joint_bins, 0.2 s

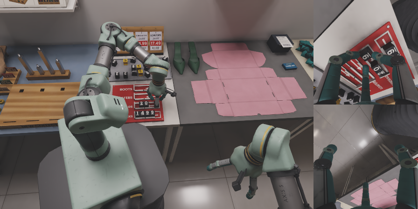R joints 106 41 -76 113 -120 136 116, 412 -185 255, 0 0 -100, 0 100 0, 142, tips 0 -82 147, 71 41 147, -71 41 147. L joints 102 67 -110 133 -121 97 -79, 346 307 58, -2 -1 -100, -42 -91 1, 35, tips 0 25 146, 22 -13 146, -22 -13 146. Torso joints 311. Base. Camera 76 -242 915, 25 50 -83, 92 -39 4

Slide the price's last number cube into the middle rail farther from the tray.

128 128 128 128 128 128 128 255 128 128 128 128 128 128 128 128 128 132 120 123 121 134 133 88 63 128 128 128 128 128 128 128 128 128 128 128 128 128
